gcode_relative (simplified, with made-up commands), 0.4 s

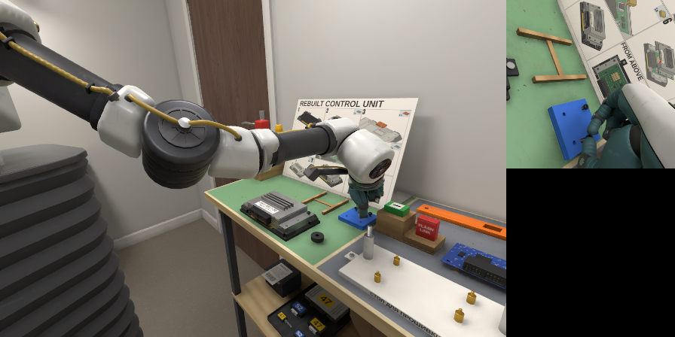R 500 -598 35, 15 -13 -98, 95 30 11, 0, tips 17 35 106, 19 54 108, 6 44 68, -10 41 61, -22 40 55. Base. Camera -78 -693 356, 78 54 -32, 55 -83 -9

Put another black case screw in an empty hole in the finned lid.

G91 G1 X-16.9 Y19.9 Z21.6 A-0.4 B0.0 C-6.5 S0.0
